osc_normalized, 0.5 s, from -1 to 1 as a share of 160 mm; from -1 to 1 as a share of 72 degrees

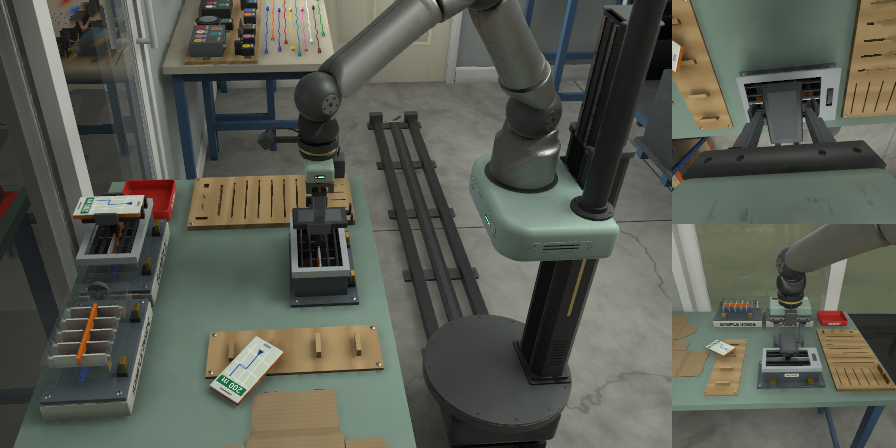R 521 288 992, 0 0 -100, 0 -100 0, 60. Base. Camera 571 1276 1674, -7 -81 -58, -100 8 1

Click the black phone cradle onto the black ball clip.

[-0.002, 0.000, -0.072, 0.000, 0.000, 0.000, -0.16, 0.000, 0.000, 0.000]
